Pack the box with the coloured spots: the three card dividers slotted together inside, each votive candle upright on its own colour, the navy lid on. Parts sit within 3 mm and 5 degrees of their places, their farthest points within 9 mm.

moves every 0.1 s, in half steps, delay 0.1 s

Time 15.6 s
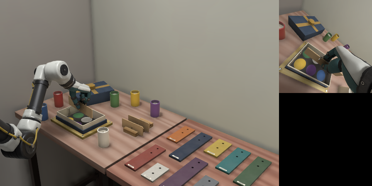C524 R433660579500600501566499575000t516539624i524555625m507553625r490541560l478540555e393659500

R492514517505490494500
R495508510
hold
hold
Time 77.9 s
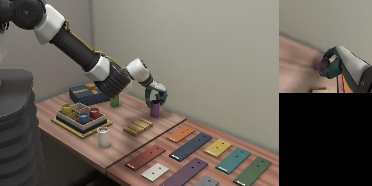C524 R515668600500600500584500555041t515518625i524574626m506574626r490540566l479539560e475600509

Rt501507499i499496499m500497499r500500499l500500499
Rt501513497i499494498m500495498r500500497l501500497
Rt501516497i499493498m500494498
R498496498i499493498m500494498r500500497l501501497
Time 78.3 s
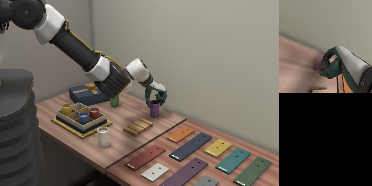C524 R515668600500600500584500555039t515518625i524572626m506573625r490540564l479539559e475600509

Rt501515497i499491498m500493498r500500497l501500497
Rr500500497l501500498
Rr500500497l500500498
hold
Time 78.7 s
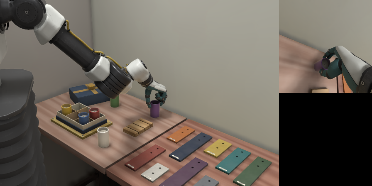C524 R515668600500600500584500555038t515519624i524572625m506573625r490540561l479539555e475600509

Rr500501497l500500498
R498494500
R498492500l500501498
R498482500
R498462500i499492499r499501499
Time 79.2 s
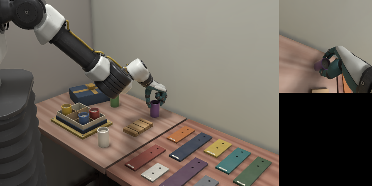C524 R515668600500600500584500555038t515519624i524572625m506573625r491541557l479539553e475600509

R498434500
R498406500r499502499l500501499
R480400496498494500500
R450410495498484500500
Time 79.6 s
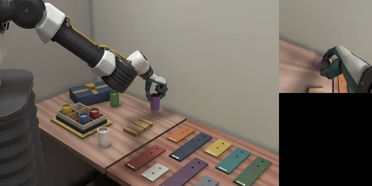C524 R515656600500600500584500555038t515519624i524572626m506573625r490542556l478541551e483592506

R417440490500476500500
R397470489500470500500
R387492488498466502500
R389496488498464502500
